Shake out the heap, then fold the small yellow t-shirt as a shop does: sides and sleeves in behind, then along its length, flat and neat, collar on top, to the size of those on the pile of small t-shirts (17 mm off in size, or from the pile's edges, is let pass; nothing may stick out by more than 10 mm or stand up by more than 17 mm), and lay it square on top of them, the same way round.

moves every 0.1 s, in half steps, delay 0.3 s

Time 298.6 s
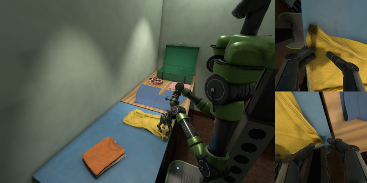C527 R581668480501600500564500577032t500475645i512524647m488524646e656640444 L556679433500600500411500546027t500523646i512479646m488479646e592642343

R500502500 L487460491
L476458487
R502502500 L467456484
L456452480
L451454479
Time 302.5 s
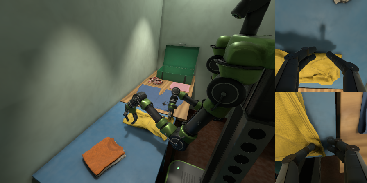C527 R578680480500600500546500589032t500475645i512524647m488524646e655641446 L491659440500600500411500547027t500523646i512479646m488479646e566639380

R500506498
hold
hold
R502504500
hold
Rt500499501
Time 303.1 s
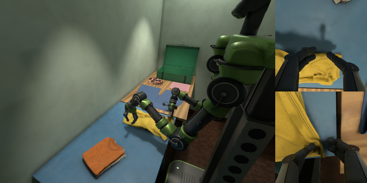C527 R578680480500600500546501589032t500475645i512524647m488524646e655640446 L491659440500600500411500547027t500523646i512479646m488479646e566639380

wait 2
Rt500504501i500495500m500496500
R499504496t500504500
R499504494t500505500i500495500m500496500
R499504494t500505500i500495500m500496500
R499502494t500504500i500495500m500496500
R499502494t500504500i500495500m500496500
R500502494t500504500i500495500m500496500
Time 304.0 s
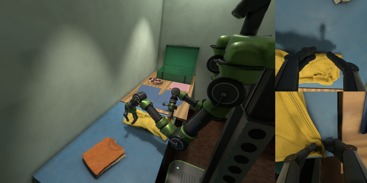C527 R578680479499600499546501589023t500479645i512519647m488520646e655640446 L491659440500600500411500547027t500523646i512479646m488479646e566639380

R500504492t500504500i500495500m500496500
R500504492t500504500i500494499m500496500
R498502492t500504500i500494499m500495500
R500502494t500503501i500495500m500495500
R501504496t500503501i500496500m500495500
